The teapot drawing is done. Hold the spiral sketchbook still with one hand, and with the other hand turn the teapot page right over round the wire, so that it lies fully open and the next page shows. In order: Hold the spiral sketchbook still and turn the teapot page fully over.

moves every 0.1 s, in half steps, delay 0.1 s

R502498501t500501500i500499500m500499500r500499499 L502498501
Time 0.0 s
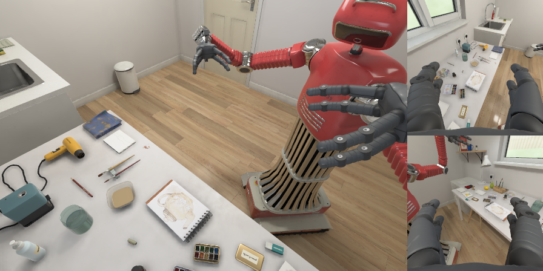C545 R506598450517521404402500482126t518426647i518574647m482574647r482426647e559632530 L548559314412541523526501597126t518574647i518426647m482426647r482574647e628609281

Rt500501499i500497500m500497500r500494497
Rt500515505i500482505m500482505
Rt500529507i500482505m500482505
Rt500529506i500481504m500481504
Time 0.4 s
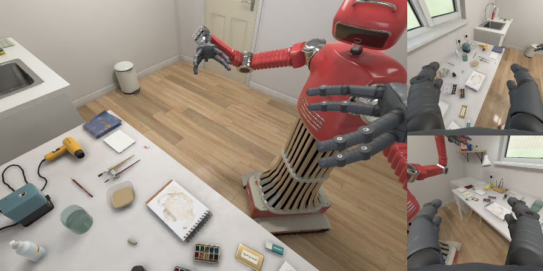C545 R506598450517521404402500482115t518434649i518565649m482565649r482422644e559632530 L548559315412541523526501597126t518574647i518426647m482426647r482574647e628609281

Rt500526503i500481502m500481502r500499500 L503496499
Rt500518500i500481501m500481501
R503496499t500514499i500481500m500481500
Rt500509498i500481499m500481499
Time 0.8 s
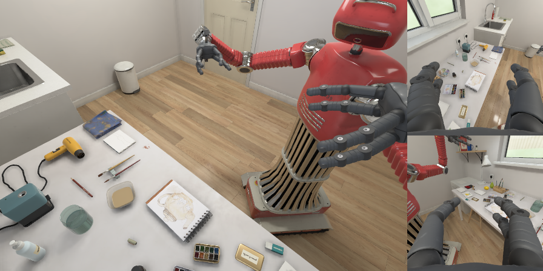C545 R506598450517521404402500482059t518467654i518542652m482542652r482420644e559632530 L548559314412541523526501597126t518574647i518426647m482426647r482574647e628609281

Rt500508497i500484498m500484498
Rt500509496i500487497m500487497
Rt500510495i500491497m500491497
Ri500493497m500493497
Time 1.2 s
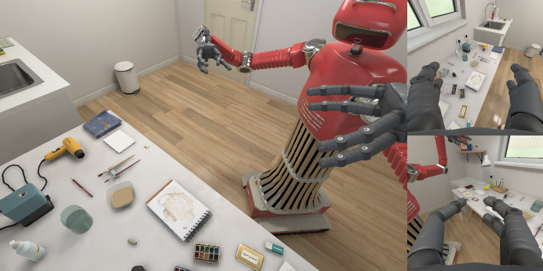C545 R506598450517521404402500482029t518478650i518523650m482523650r482420644e559632530 L548558314412541523526501597126t518574647i518426647m482426647r482574647e628609281

Ri500495497m500495497
hold
Ri500498499m500498499
R503496499
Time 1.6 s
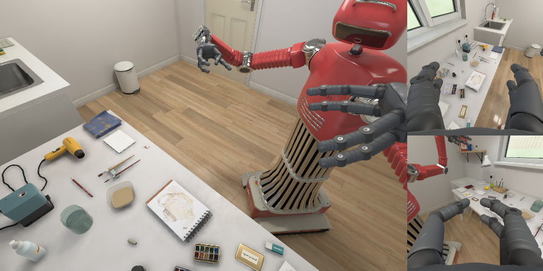C545 R506598450517521404402500482018t518483647i518517647m482517647r482420644e559632530 L548558314412541523526501597126t518574647i518426647m482426647r482574647e628609281

R503494499
hold
R502496501
R502498501
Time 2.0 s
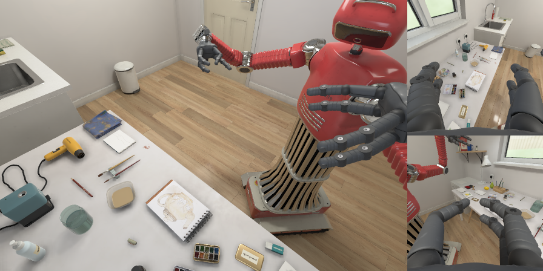C545 R506598450517521404402500482017t518483647i518516647m482516647r482420644e559632530 L548558314412541523526501597126t518574647i518426647m482426647r482574647e628609281

R501498498 L499500502t500498500i500502500m500502500r500498500
R494502491502504501500 L485510510498500499500t500494500i500506500m500506500r500494500
R484508481504506500500 L468524518495500497500t500491500i500509500m500509500r500491500
R475510468507510500500 L453536528492500498500t500490500i500510500m500510500r500490500
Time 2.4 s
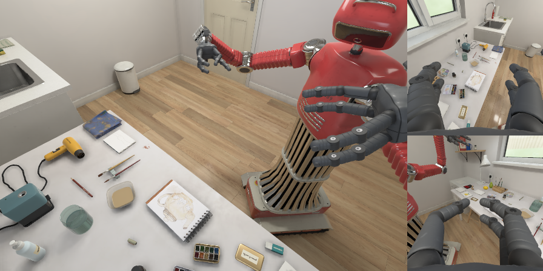C545 R505599449516522404401500484017t518483647i518516647m482516647r482420644e559632530 L546560316412542523526502597123t518570647i518430647m482430647r482570647e628609281

R468510460507512500500 L442546535490500501500t500490500i500510500m500510500r500490500
R467512454509514501500 L434554540490500505500t500493500i500510500m500510500r500490500
R463512452509516501500 L431556540489500507500t500494500i500511500m500511500r500489500
R463512452509518501500 L427558543489500507500t500495500i500511500m500511500r500489500e485502502
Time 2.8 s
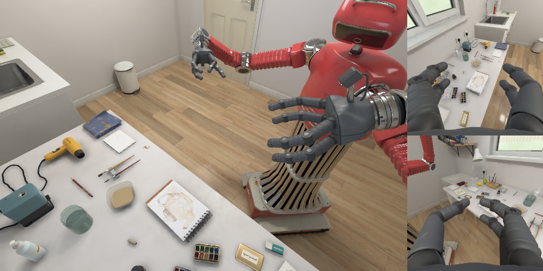C545 R498602440507528404400501493017t518483647i518516647m482516647r482420644e556630525 L533572323412542520526509596099t518558647i518443647m482443647r482557647e628609281

R465512450509516501500 L427556543485498505500t500494500i500504500m500504500r500496500e458512507
R463514452509516501500 L427556543482496503500t500493500i500504500m500504500r500496500e419532521
R461514448509516501500 L425554546479496496500t500501500i500505500m500505500r500495500
R462514451509516501500 L429552544477496488500t500491500i500522498m500522498r500478498
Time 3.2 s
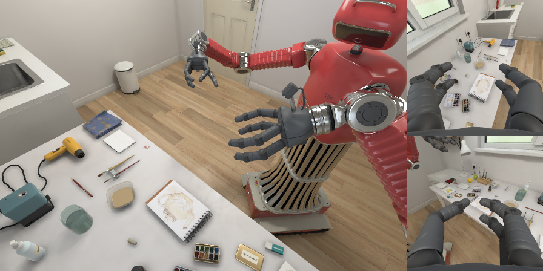C545 R489605429496534406400501505017t518483647i518516647m482516647r482420644e553628520 L516585331410543513523521595084t518551647i518450647m482450647r482550647e619612283

R463510449509518501500 L434548540475496483500t500501500i500501500m500501500r500499500
R463512449509518501500 L441542536474494477500t500497500
R463514449509516501500 L445538532475494476500t500498499i500492500m500492500r500508500
R463512449509516501500 L451534531477496472500t500499500i500495500m500495500r500505500
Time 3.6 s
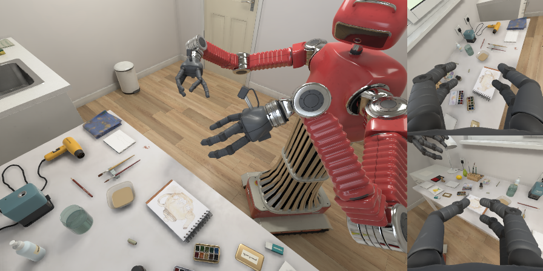C545 R480609418485540410401500517017t518483647i518516647m482516647r482420644e550625512 L502596339418557500524535591078t518549647i518455647m482455647r482545647e596616292

R465512450509516501500 L455532529478496470500
R465512450509516501500 L457530528479496469500t500501500
R463514449509518501500 L457530528481496470500
R463512449511518502500 L457530525481496470500e445462553
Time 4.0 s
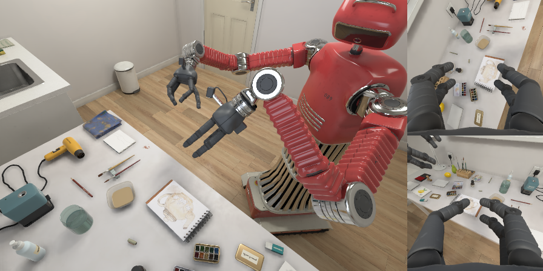C545 R471613408475546415404498528017t518483647i518516647m482516647r482420644e547621503 L492604345433573488531542585079t518548647i518452647m482452647r482548647e579612304

R464512448511516502500 L457530525482498468500e450446552
R465510450509516501500 L457528525484498469500e457442551
R463512449509516501500 L453532528484498469500e456442562
R463512452509516501500 L453532528484500469500e452454576
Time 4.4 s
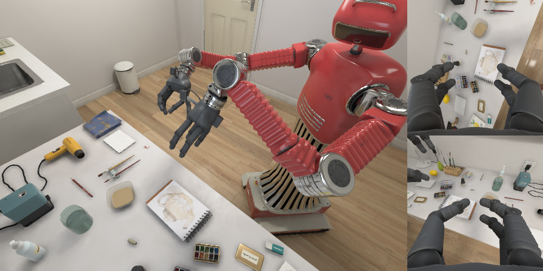C545 R463616396465552422408496539017t518483647i518516647m482516647r482420644e545615491 L483612350452585477540545580079t518548647i518452647m482452647r482548647e568602316

R467512454509516501500 L454532526484500472500
R473508460506514501500 L459530525486500477500
R477506468506510501500 L467524520487500483500
R485504479504508500500 L477516514490500489500
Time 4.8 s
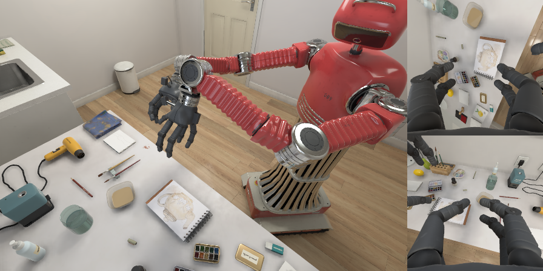C545 R455620388457556429413493548017t518483647i518516647m482516647r482420644e545609477 L473619355470590467549544575079t518548647i518452647m482452647r482548647e558594333

R493500484503506499500 L487508511491502495500
R497498493 L495504504
L499498502500500500500
hold
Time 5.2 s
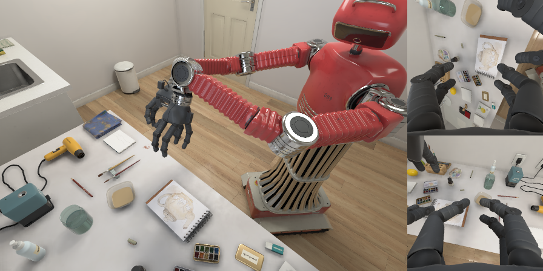C545 R453621385455558432414492551017t518483647i518516647m482516647r482420644e546605470 L470621357474589463551546573079t518548647i518452647m482452647r482548647e555593341

L502496501500500500500
hold
R503498499 L503498499
R501504498 L503504499
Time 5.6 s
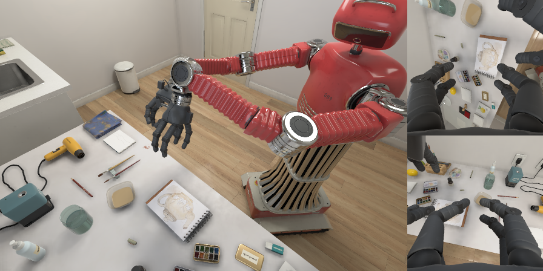C545 R453620385455558432414492551017t518483647i518516647m482516647r482420644e546605471 L470621357474589463551545573079t518548647i518452647m482452647r482548647e555593342

R501512498e498522499 L503514499e499510495
R501524498e496542500 L502524501e497518493
R500536500e494558499 L500534500e495528492
R500540500e493562500 L500538500500500500500e496534491
